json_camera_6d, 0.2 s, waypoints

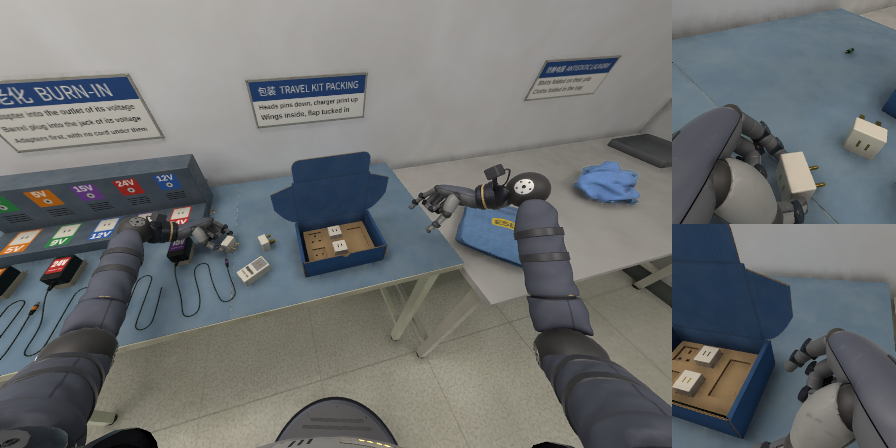R 231 -22 605, -64 64 41, -26 -69 67, 50, tips 15 2 125, 15 92 126, 7 43 74, -10 41 66, -21 39 60. L -354 58 721, 69 61 39, -24 70 -68, 21, tips 15 -22 124, 16 -71 125, 6 -44 67, -10 -40 59, -21 -39 54. Head 1 46. Camera 587, 0 -70 -72
{"right": {"position": [0.231, -0.022, 0.605], "rotation": [-0.718, -0.325, -0.616, -0.264, -0.692, 0.672], "gripper": 0.050, "thumb": [0.015, 0.002, 0.125], "index": [0.015, 0.092, 0.126], "middle": [0.007, 0.043, 0.074], "ring": [-0.010, 0.041, 0.066], "little": [-0.021, 0.039, 0.060]}, "left": {"position": [-0.354, 0.058, 0.721], "rotation": [0.688, -0.370, -0.625, -0.240, 0.697, -0.676], "gripper": 0.021, "thumb": [0.015, -0.022, 0.124], "index": [0.016, -0.071, 0.125], "middle": [0.006, -0.044, 0.067], "ring": [-0.010, -0.040, 0.059], "little": [-0.021, -0.039, 0.054]}, "head": [0.025, 0.801]}

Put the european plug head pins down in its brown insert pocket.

{"right": {"position": [0.231, -0.022, 0.604], "rotation": [-0.717, -0.325, -0.616, -0.263, -0.692, 0.672], "gripper": 0.050, "thumb": [0.015, 0.002, 0.125], "index": [0.015, 0.092, 0.125], "middle": [0.007, 0.043, 0.074], "ring": [-0.010, 0.041, 0.066], "little": [-0.021, 0.039, 0.059]}, "left": {"position": [-0.354, 0.049, 0.712], "rotation": [0.687, -0.364, -0.628, -0.240, 0.702, -0.670], "gripper": 0.006, "thumb": [0.016, -0.038, 0.120], "index": [0.018, -0.054, 0.121], "middle": [0.006, -0.044, 0.064], "ring": [-0.010, -0.041, 0.057], "little": [-0.021, -0.040, 0.052]}, "head": [0.025, 0.801]}
